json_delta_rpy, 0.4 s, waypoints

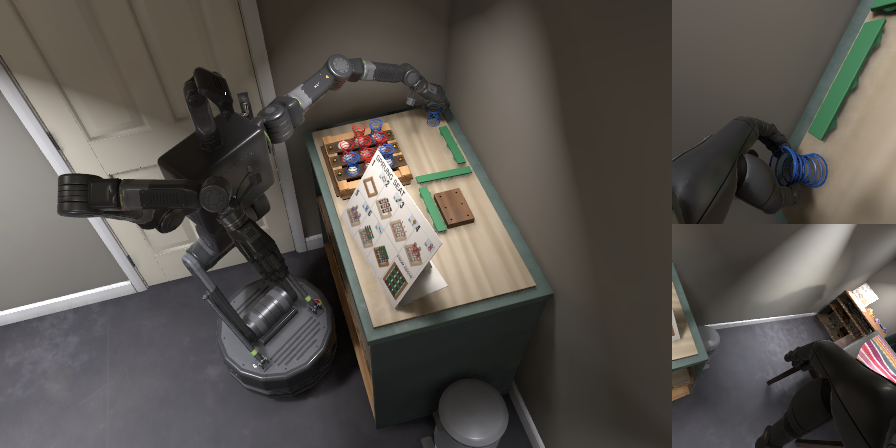R 397 -174 463, 0 0 -100, 100 0 0, 96, tips 15 -12 123, 21 106 124, 4 106 125, -13 107 122, -28 104 102. L 166 889 82, -14 21 -97, -84 -54 0, 42, tips 15 -19 124, 23 -76 125, 6 -77 125, -10 -40 65, -21 -39 59. Base. Camera 1108 -592 1607, -45 42 -79, 75 66 -8

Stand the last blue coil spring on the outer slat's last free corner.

{"right": {"position": {"x": 0.0, "y": 0.1, "z": 0.0}}, "left": {"position": {"x": 0.7, "y": -0.2, "z": 13.4}, "rotation": {"roll": 0.0, "pitch": 0.0, "yaw": 1.0}, "grip": 0.26, "thumb": {"thumb_x": 1.2, "thumb_y": -13.8, "thumb_z": -2.5}, "index": {"index_x": 0.0, "index_y": 8.2, "index_z": -1.1}, "middle": {"middle_x": 0.0, "middle_y": 8.3, "middle_z": -1.0}, "ring": {"ring_x": 0.0, "ring_y": 0.1, "ring_z": -4.0}, "little": {"little_x": 0.3, "little_y": -0.1, "little_z": -3.6}}, "base": {"forward": -0.1, "left": 0.1, "turn_left": 0.0}}
